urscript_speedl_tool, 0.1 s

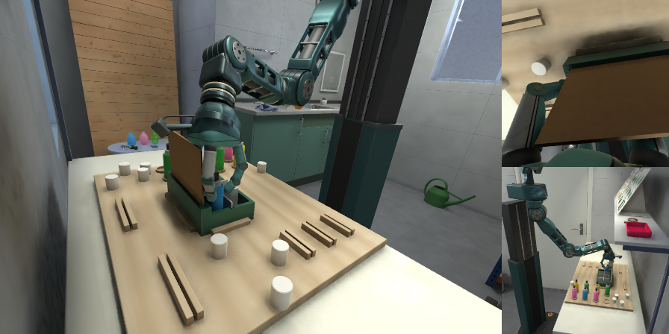R -55 202 405, 0 100 1, 6 -1 100, 33, tips 0 -24 152, 22 13 152, -22 13 152. Base. Camera 1158, 3 35 94, 100 -8 0

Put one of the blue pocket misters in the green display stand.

speedl(in_tool([0.000, 0.002, -0.074, 0.00, 0.00, 0.00]), a=5)
rq_move(183)
set_thumb([0.000, 0.000, 0.000])
set_index([0.000, 0.000, 0.000])
set_middle([0.000, 0.000, 0.000])
set_base([0.000, 0.000, 0.00])
